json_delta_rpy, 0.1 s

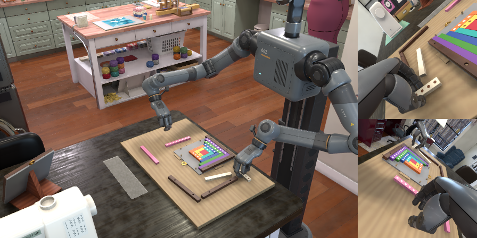R 521 -299 74, 0 3 -100, -1 100 3, 23, tips 16 27 124, 25 67 124, 6 67 124, -13 40 67. L 373 141 35, 4 0 -100, -100 -5 -4, 14, tips 17 -30 124, 25 -60 125, 6 -61 125, -13 -41 66. Base. Camera 1130 1016 997, -40 -76 -52, -88 48 -2

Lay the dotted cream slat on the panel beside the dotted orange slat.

{"left": {"position": {"x": 0.0, "y": -0.2, "z": 1.5}, "grip": 0.00, "thumb": {"thumb_x": 0.0, "thumb_y": -3.8, "thumb_z": -0.8}, "index": {"index_x": -0.1, "index_y": 1.7, "index_z": -0.2}, "middle": {"middle_x": 0.0, "middle_y": 2.0, "middle_z": -0.7}, "ring": {"ring_x": 0.1, "ring_y": 0.0, "ring_z": -2.1}}}
